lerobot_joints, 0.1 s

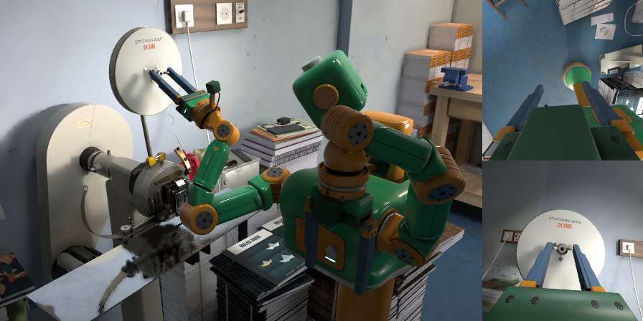R joints 77 11 14 137 134 70 -40, 221 -434 453, 15 -85 50, -99 -16 4, 41. L joints 157 19 -138 55 -32 115 -158, 336 181 252, 0 0 -100, 0 -100 0, 80. Torso joints 647. Camera 813 495 656, -63 -69 -37, -74 68 -1
{"right_j1.pos": 76.8, "right_j2.pos": 11.0, "right_j3.pos": 13.9, "right_j4.pos": 137.2, "right_j5.pos": 134.0, "right_j6.pos": 70.3, "right_j7.pos": -39.9, "right_grip.pos": 52, "left_j1.pos": 157.3, "left_j2.pos": 18.5, "left_j3.pos": -138.1, "left_j4.pos": 55.5, "left_j5.pos": -31.6, "left_j6.pos": 114.8, "left_j7.pos": -157.8, "left_grip.pos": 100, "t1.pos": 647.4}

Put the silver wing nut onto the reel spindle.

{"right_j1.pos": 76.6, "right_j2.pos": 11.4, "right_j3.pos": 14.5, "right_j4.pos": 137.0, "right_j5.pos": 134.6, "right_j6.pos": 70.0, "right_j7.pos": -39.8, "right_grip.pos": 40, "left_j1.pos": 157.3, "left_j2.pos": 18.5, "left_j3.pos": -138.1, "left_j4.pos": 55.5, "left_j5.pos": -31.6, "left_j6.pos": 114.8, "left_j7.pos": -157.8, "left_grip.pos": 100, "t1.pos": 647.4}
